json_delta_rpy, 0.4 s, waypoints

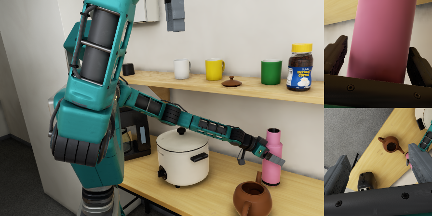R 284 8 1388, 0 0 -100, 0 100 0, 94. L 727 238 810, 84 -4 -55, 4 100 0, 94. Camera 167 -676 1394, 9 95 -31, 99 -12 -8

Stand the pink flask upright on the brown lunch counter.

{"left": {"position": {"x": -16.9, "y": 0.2, "z": 1.3}, "rotation": {"roll": 0.0, "pitch": 0.1, "yaw": 0.0}}}
